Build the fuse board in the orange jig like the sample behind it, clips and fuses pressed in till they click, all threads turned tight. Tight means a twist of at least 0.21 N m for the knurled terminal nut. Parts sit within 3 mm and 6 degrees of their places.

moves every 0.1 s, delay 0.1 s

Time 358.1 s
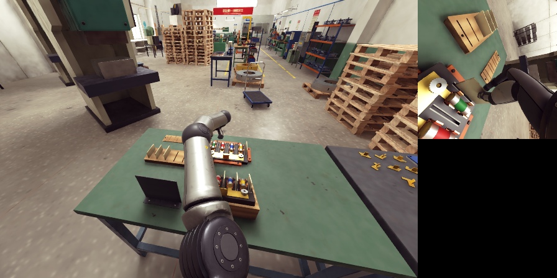C538 R498630413511596525404504527000t513533605i514544606m506538554r491535548e488567332 E420538

R498503500
R499504499
R499504499
R500504498
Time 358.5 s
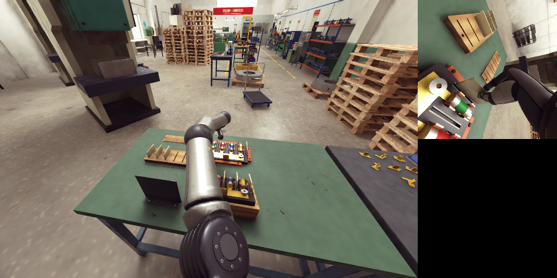C538 R497632413510597524404503526000t513533605i514544606m506538554r491535548e490569333 E420538

R500504499
R499503498
R499502498t502510497i501492497r500501499
R500501498499500502500
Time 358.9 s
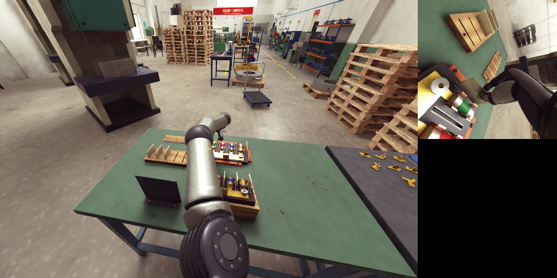C538 R497634413510597524403503526000t513533605i514544606m506538554r491535548e490569333 E420538

R502501499498500504500
R504502501496500508500
R506503502494500510500
R506502502495500509500
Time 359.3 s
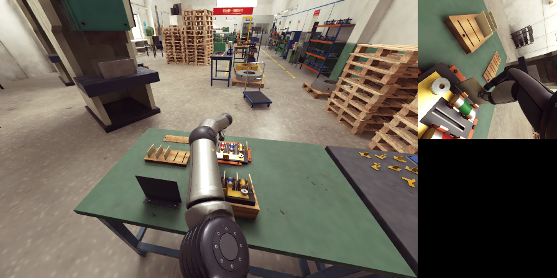C538 R498634413504598521403499526000t513533605i514545606m506538554r491536548e493571334 E420538

R504500500
hold
hold
hold
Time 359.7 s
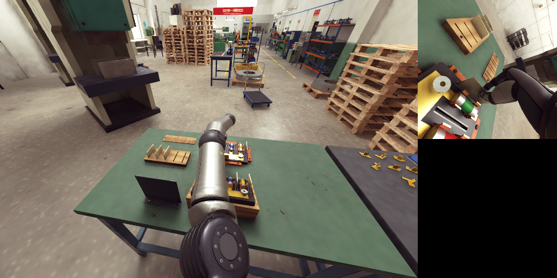C538 R499635414498598518404494526000t513533605i514545606m506538554r491536548e501575334 E420538

hold
hold
hold
R499499497
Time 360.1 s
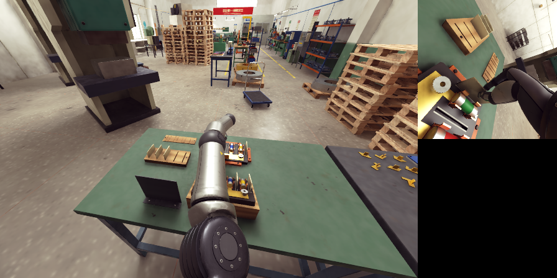C538 R499635414498598518404493526000t513533605i514545606m506538554r491536548e501575334 E420538

hold
hold
hold
hold
R499501499
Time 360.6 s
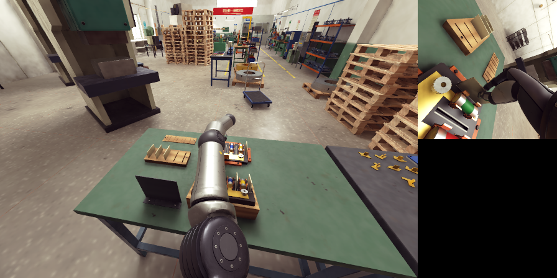C538 R499635413498598518404494526000t513533605i514545606m506538554r491536548e500575334 E420538

R499503500
R500505499
R500506499
R500504498
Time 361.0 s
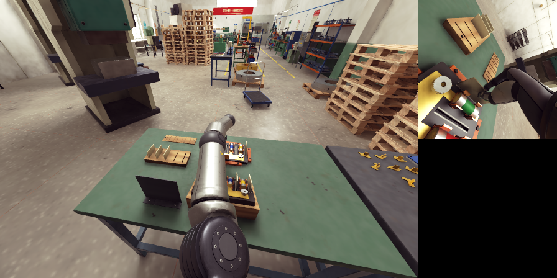C538 R499636414498598518404494526000t513533605i514545606m506538554r491536548e501576334 E420538

hold
hold
hold
Rt501506498i501493498
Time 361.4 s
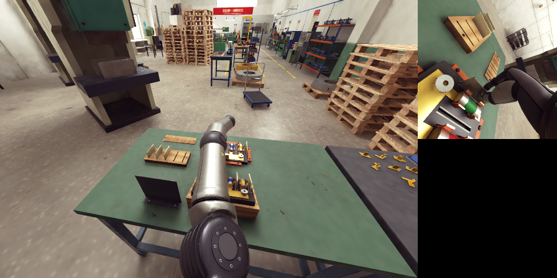C538 R499638414498598518404493526000t513533605i514546606m506538554r491536548e502577334 E420538

R499498498t500502499i500498499
Rt500499500i500501500
R499495498t500498500i500502500
R499484498t500497500i499503500
R497471498t500496500i499504500
R485465494t500492500i499509500m500500503r500499503
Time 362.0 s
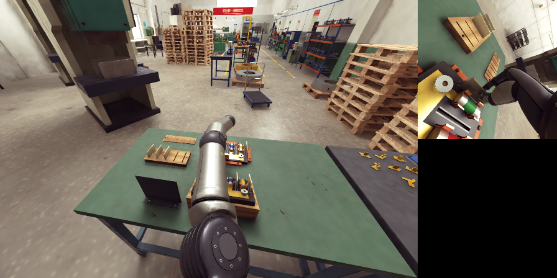C538 R499636413498598518404494526000t512531605i513548606m506538554r491536548e501576334 E420538

R470467489m500501504r500498505e460473493
R454475483i500505499m500500504r500498506e448471489
R444484480m499500503e445475485
R439490478500500499500m499498504r500500503
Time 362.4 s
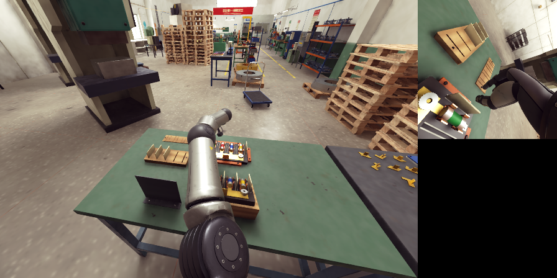C538 R491626411498598518404493526010t512524605i513556606m506538557r491534552e490567333 E420538

R437493478
R437493478m500499503
R437493478
R437493478e462489475
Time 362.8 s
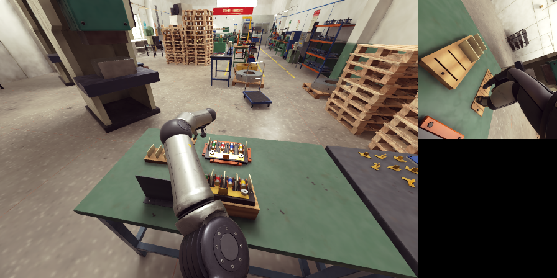C538 R471623405499598518404494526010t512523605i513556605m505536561r491534555e473560326 E420538

R437493478500500499500e462493474
R438493478e464496473
R441496479
R456505484500501500500
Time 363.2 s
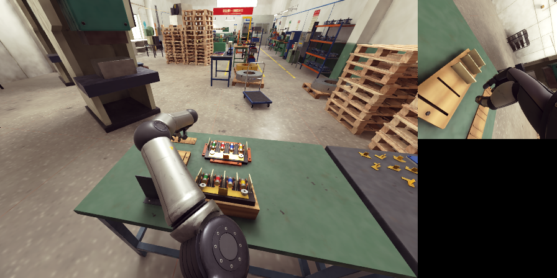C538 R450621398500598518404495526010t512523605i513556605m505536562r491534555e460556317 E420538

R473515490
R489516495
hold
hold
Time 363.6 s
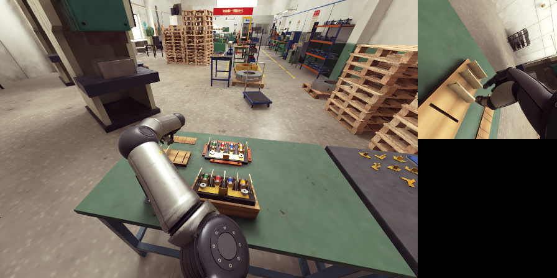C538 R439625394500598518404495527010t512523605i513556605m505536562r491534555e455557313 E420538

hold
hold
hold
hold
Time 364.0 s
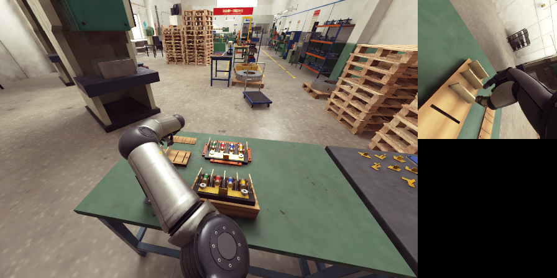C538 R438626394500598518404495527010t512523605i513556605m505536562r491534555e454558313 E420538

hold
R500498500
hold
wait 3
R501513498500499500500
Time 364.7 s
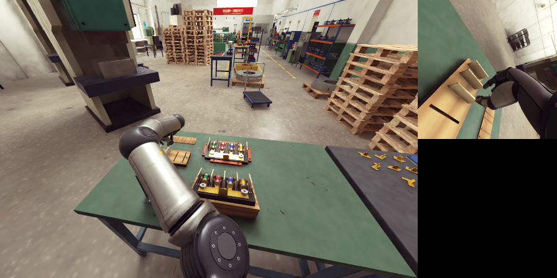C538 R438625394500598518404495527010t512523605i513556605m505536562r491534555e455558313 E420538

R501526498
R501534498e501519508
R501532499e501518507
R501521498e500513504
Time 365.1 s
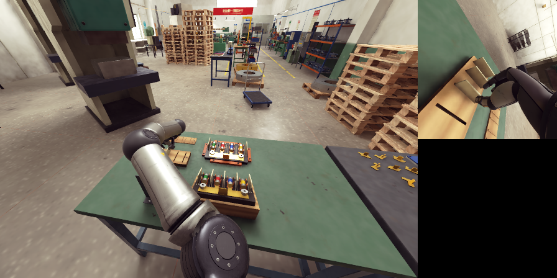C538 R438633394500598518404495526010t512523605i513556605m505536562r491534555e455561315 E420538

R501510498
hold
hold
hold
Rt500506499i500496500
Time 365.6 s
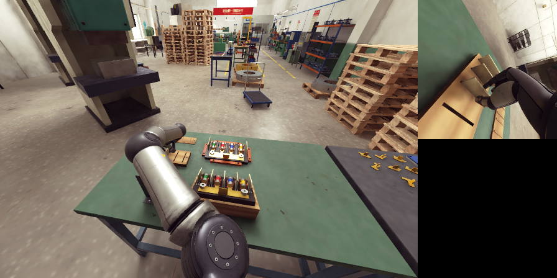C538 R439637394500598518404495526010t512523605i513556605m505536562r491534555e455564316 E420538

hold
R500499499t500506500i500496500
Ri500496500
Rt500503500i500496500
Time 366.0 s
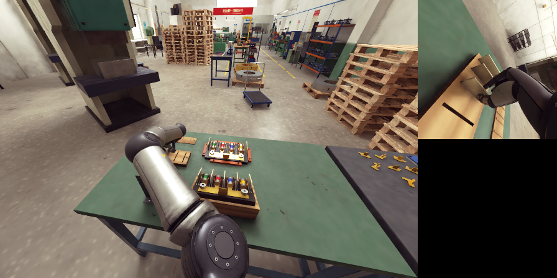C538 R439637394500598518404495526003t512529604i513552605m505536562r491534555e455564316 E420538

Rt500504500i500495500
Rt500505500i500495500
Ri501495500
Rt500503500
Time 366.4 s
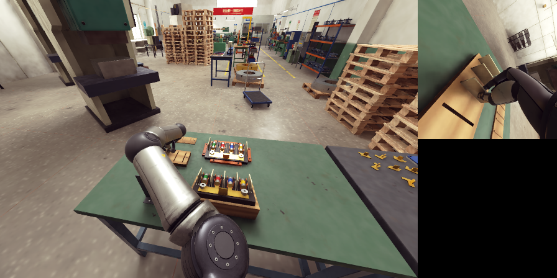C538 R439637394500598518404495526000t512533605i513547606m505536562r491534555e455564316 E420538

Rt501504498i501495498
Rt501508497i501492497m500500498r500500498
Rm500500497
Rt501509497i501492497r500500498
Rm500500497r500500498
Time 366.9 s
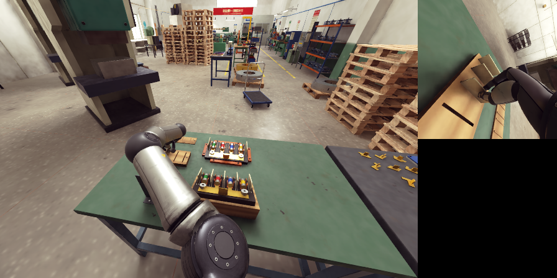C538 R439637394500598518404495526000t513533604i514546605m505536560r491534553e455564316 E420538

Rr500500498
hold
Rm500500497r500500498
hold
R500496499r500501498
R500484499m500501498r500501498
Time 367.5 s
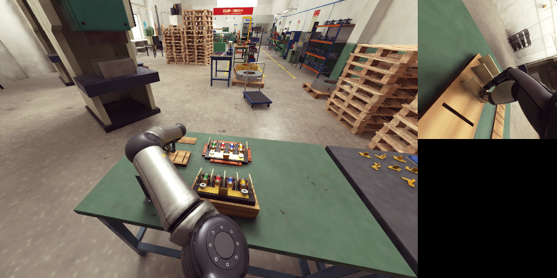C538 R439637394500598518404495526000t513534604i514546605m505536556r491534550e455564316 E420538

R503470500
R517463503501500499500
R534465506e511484504
R551474510501500498500e517490510
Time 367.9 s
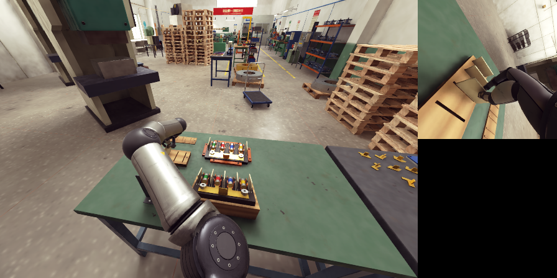C538 R441629394500598518404495526000t513534604i514546605m505538554r491535548e455560315 E420538

R561482513501500498500e523495516
R566488514501500497500e527499519
R567490514501501497500
R567490514502501497500
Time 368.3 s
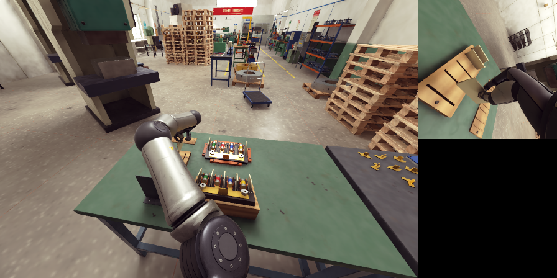C538 R461623399503598519404497526000t513534604i514546605m505538554r491535548e462557319 E420538

R567490514502501497500
R568490514
R567491514501501497500e539511520
R567495514502501497500
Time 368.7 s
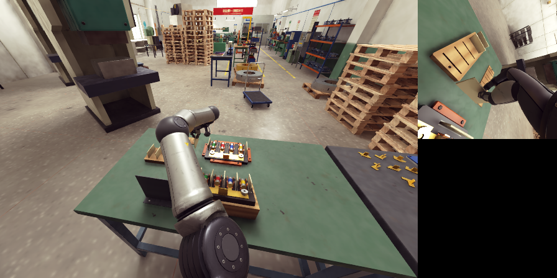C538 R483620404506598521404500527000t513534604i514546605m505538554r491535548e473557325 E420538

R566501514
R562511513502501497500
R555521511
R538528508
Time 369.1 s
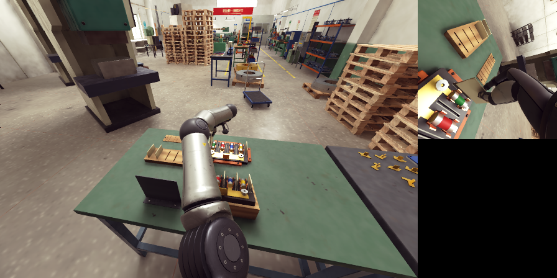C538 R504621409509597522404502528000t513534604i514546605m505538554r491535548e487562331 E420538

R520529504
R506521501
hold
hold
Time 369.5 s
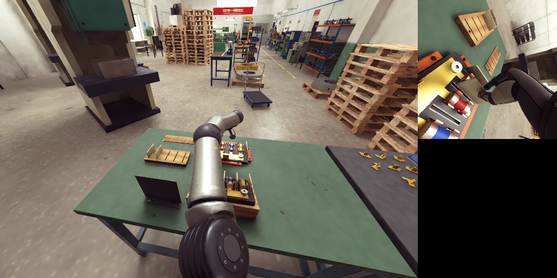C538 R512630411510597523404503528000t513534604i514546605m505538554r491535548e497568333 E420538

hold
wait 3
R498499498
hold
hold
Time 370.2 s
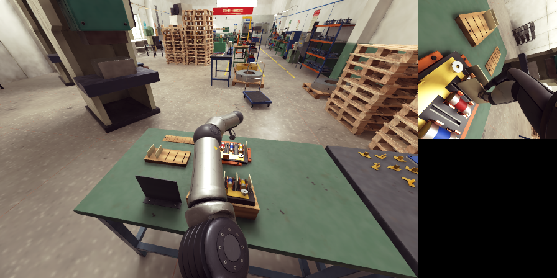C538 R512630411510597523404503529000t513534604i514546605m505538554r491535548e497569333 E420538

hold
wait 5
R499502498502499501500
R498505498503498501500
R498506498
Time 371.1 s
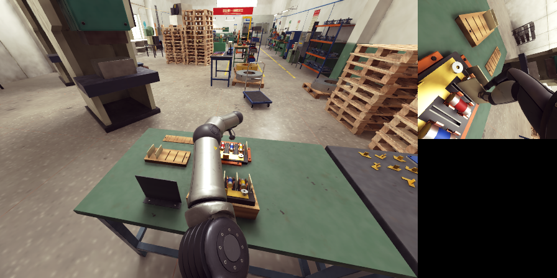C538 R512630410510597523404503528000t513534604i514546605m505538554r491535548e496569333 E420538

R499505498
R500505498
R500505498
R499504498
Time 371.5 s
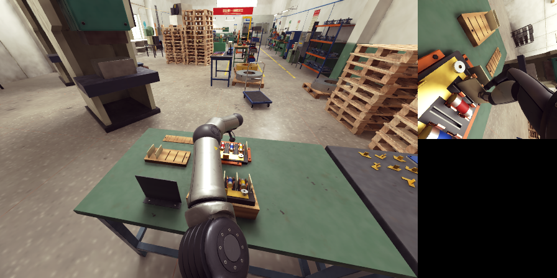C538 R511632410508596525404501527000t513534604i514546605m505538554r491535548e496569333 E420538

R499502498500500501500
R500501499499500502500
R502501500498499505500
R504502502496499508500
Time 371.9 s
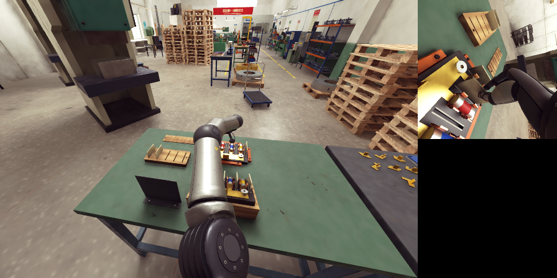C538 R511634410508596525404501527000t513534604i514546605m505538554r491535548e497569334 E420538

R506502502494499511500
R505502501495500509500
hold
hold
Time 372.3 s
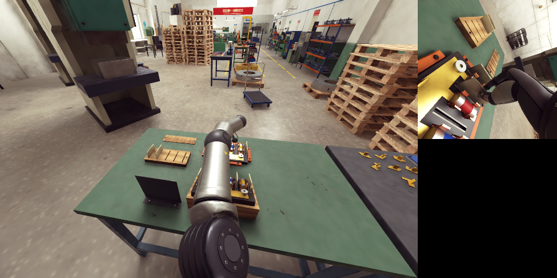C538 R513635411498598520404492526000t513534604i514546605m505538554r491535548e506576334 E420538

R499498498
hold
hold
R500502499
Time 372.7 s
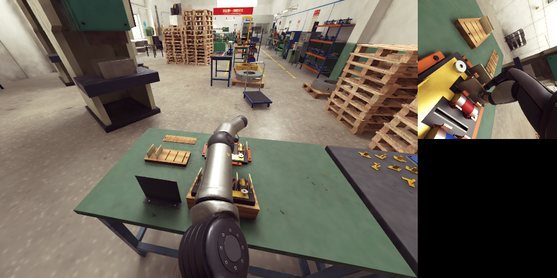C538 R513635411496598519404491526000t513534604i514546605m505538554r491535548e508577334 E420538

R499504500
R499506500
R499506499
hold
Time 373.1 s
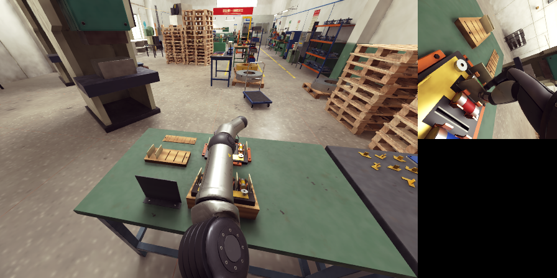C538 R513636411496598519404491526000t513534604i514546605m505538554r491535548e509578334 E420538

hold
hold
hold
hold
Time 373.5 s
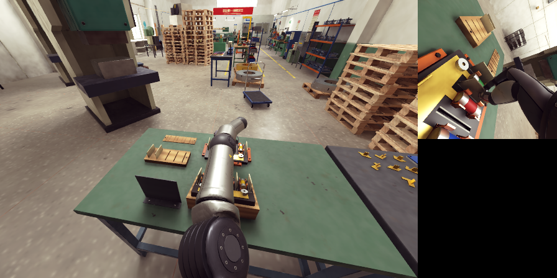C538 R513637411496598519404491526000t513534604i514546605m505538554r491535548e509578334 E420538

Rt502507498i501495498r500501499
Rt500502499i500498499r500500499
R499498498t500499500i500501500r500499500
R499495498t500498500i500502500r500499501
R499483498t500497500i500503500r500500501
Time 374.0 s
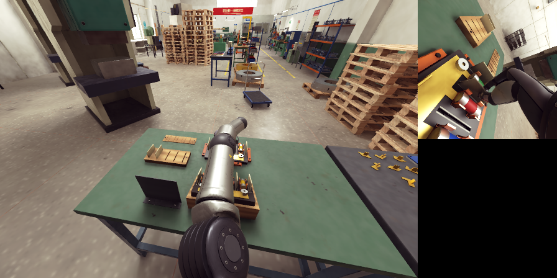C538 R513637411496598519404491526000t513533604i514547605m505538554r491535548e509578334 E420538

R496470498t500496500i499504500
R483465496501500499500t500492500i499507500m500500502r500500503
R466468492t500493500i499506500m500498504r500499504
R449477489502500499500m500498504r500499505e444467494
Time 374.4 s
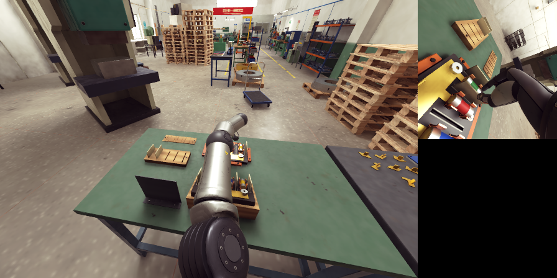C538 R512630411496598519404491527004t512528605i513551605m505537554r491535549e505574334 E420538

R439486487502500498500m500499504r500499504e441471490
R434492486503500498500m500499503e442476486
R433495486503500498500m500500502e447479483
R433495486m500500502e451483480
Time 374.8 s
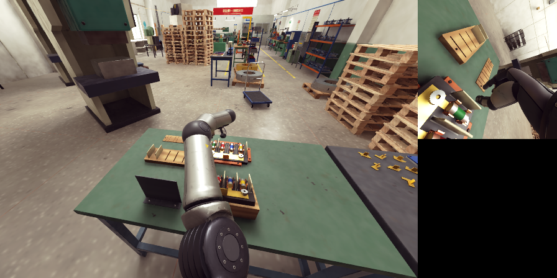C538 R494624408498598522404492527009t512523604i513555605m505535560r491534555e486564331 E420538

R433495486502500498500e455486479
R433495486502500498500m500501501e458489477
R433494486503500498500m500501501e460491476
R433494486r500500501e463494475
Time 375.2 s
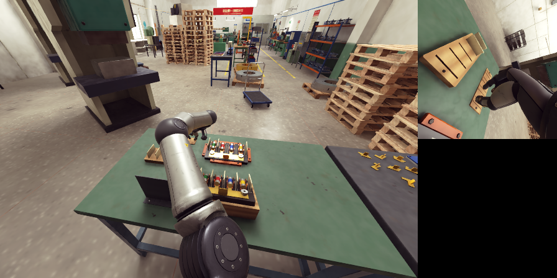C538 R472623404500597525404493526009t512523604i513555605m505535561r491534555e470558324 E420538

R433494486503500499500e465497475
R433495486503500499500
R433495486503500498500
R434495486503500498500
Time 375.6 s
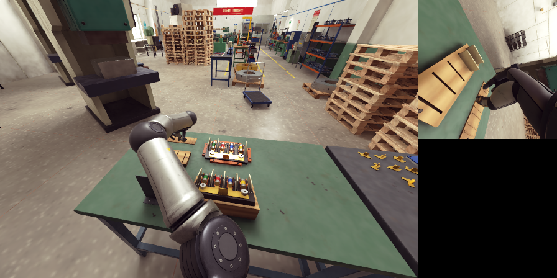C538 R450622400501596528404494526010t512523604i513555605m505536562r491534556e458556316 E420538

R437496487e476508480
R452506490502500499500
R470516494
R487517497
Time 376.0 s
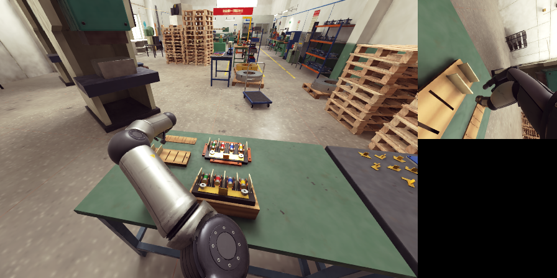C538 R429621396504595530404495526010t512523604i513555605m505536562r491534556e450558309 E420538

hold
hold
hold
hold
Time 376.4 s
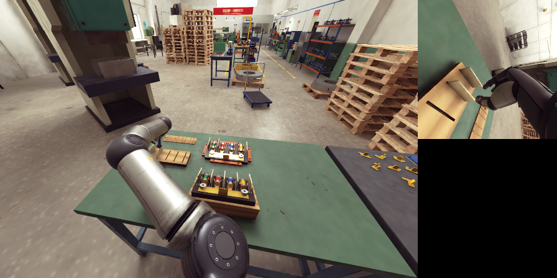C538 R426625396504595531404495526010t512523604i513555605m505536562r491534556e449561308 E420538

hold
hold
hold
R502498499
